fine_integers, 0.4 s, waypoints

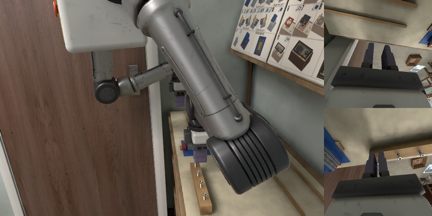R 244 -95 71, 0 0 -100, -32 -95 0, 8. L 343 293 117, 0 0 -100, -31 -95 0, 22. Base. Camera -71 -700 489, 29 89 -34, 94 -33 -5
24363,-9500,7087,31009,-5018,71,795,34305,29251,11698,-31003,4935,-16,2187,0,0,0

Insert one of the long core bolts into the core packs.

25102,-8632,11295,31006,-5019,76,689,34320,29191,11711,-30975,4931,54,2187,0,4,-5
